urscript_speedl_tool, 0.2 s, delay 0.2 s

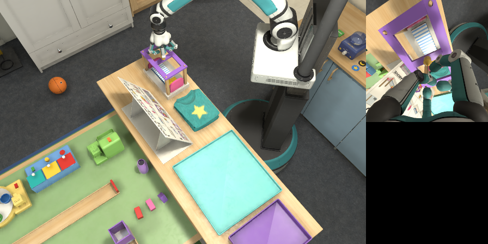R -147 1272 1130, 0 100 0, 73 0 -68, 34, tips 0 21 125, 20 -7 128, 16 22 108, -16 22 108, -20 -7 128. Base. Camera 1518, -3 87 48, 100 3 0

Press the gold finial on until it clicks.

speedl(in_tool([0.000, 0.000, 0.000, 0.00, 0.00, 0.00]), a=5)
rq_move(222)
set_thumb([0.000, -0.007, 0.006])
set_index([0.005, -0.003, -0.004])
set_middle([0.000, 0.000, 0.000])
set_ring([0.000, 0.000, 0.000])
set_little([-0.010, -0.004, -0.004])
set_base([0.000, 0.000, 0.00])
